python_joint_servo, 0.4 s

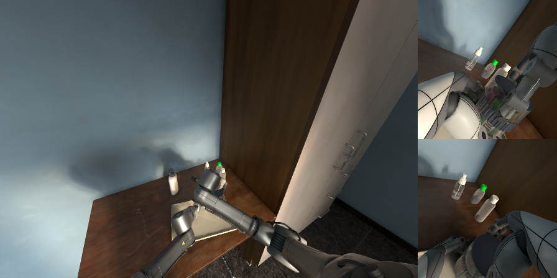R joints 27 23 -34 101 -2 -106 85, 631 -255 104, 1 3 -100, 65 -76 -1, 77, tips 11 5 134, 25 98 135, 7 99 135, -11 92 132. L joints 36 -4 -56 46 -19 7 124, 631 -256 45, -10 -93 -34, -99 11 0, 61, tips 12 -12 134, 25 -88 135, 6 -90 135, -11 -88 131. Torso joints 787. Base. Camera 142 -33 742, 82 -30 -48, -35 -94 0
right.servo_j([0.463, 0.409, -0.586, 1.771, -0.040, -1.846, 1.475])
right.gripper.move(0.077)
right.move_thumb(0.011, 0.005, 0.134)
right.move_index(0.025, 0.098, 0.135)
right.move_middle(0.007, 0.099, 0.135)
right.move_ring(-0.011, 0.092, 0.132)
left.servo_j([0.621, -0.066, -0.982, 0.800, -0.330, 0.130, 2.167])
left.gripper.move(0.061)
left.move_thumb(0.012, -0.012, 0.134)
left.move_index(0.025, -0.088, 0.135)
left.move_middle(0.006, -0.090, 0.135)
left.move_ring(-0.011, -0.088, 0.131)
torso.move(0.787)
base.move(0.000, 0.000, 0.000)

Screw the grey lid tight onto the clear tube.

right.servo_j([0.404, 0.642, -0.619, 1.926, 0.245, -1.449, 1.023])
right.gripper.move(0.082)
right.move_thumb(0.010, 0.002, 0.134)
right.move_index(0.025, 0.099, 0.135)
right.move_middle(0.007, 0.101, 0.135)
right.move_ring(-0.011, 0.100, 0.132)
left.servo_j([0.621, -0.066, -0.982, 0.798, -0.330, 0.132, 2.168])
left.gripper.move(0.046)
left.move_thumb(0.014, -0.052, 0.125)
left.move_index(0.024, -0.069, 0.133)
left.move_middle(0.006, -0.076, 0.132)
left.move_ring(-0.011, -0.082, 0.130)
